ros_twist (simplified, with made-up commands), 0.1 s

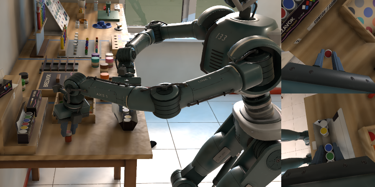R 421 -73 42, 2 51 -86, 100 -3 0, 31. L 633 96 40, 15 -27 -95, -88 -48 0, 25. Base. Camera 566 1468 780, -12 -91 -40, -99 11 4

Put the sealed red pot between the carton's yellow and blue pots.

right_twist: {linear: {x: 0.000, y: 0.000, z: 0.054}, angular: {x: 0.00, y: 0.00, z: 0.00}}
right_gripper: {position: 0.031}
left_twist: {linear: {x: 0.000, y: 0.000, z: 0.060}, angular: {x: 0.00, y: 0.00, z: 0.00}}
left_gripper: {position: 0.022}
cmd_vel: {linear: {x: 0.000, y: 0.000}, angular: {z: 0.00}}
